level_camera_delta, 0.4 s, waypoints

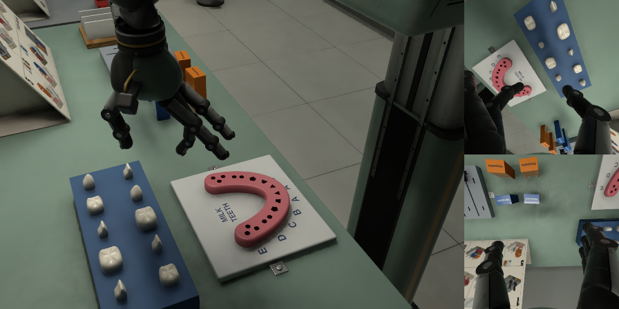R -213 329 876, 0 100 0, 44 0 -90, 126, tips 0 -75 145, 23 74 147, 0 74 147, -23 74 147. L -109 390 532, 1 100 1, -98 1 18, 64, tips 0 44 145, 23 -102 129, 0 -38 147, -23 -102 129. Base. Camera 599, 0 61 79, 100 0 0

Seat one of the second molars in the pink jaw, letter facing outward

R500500500i500500500m500500500 L476562494500446499495t500495500i500499500m500501499r500499500 B500500500
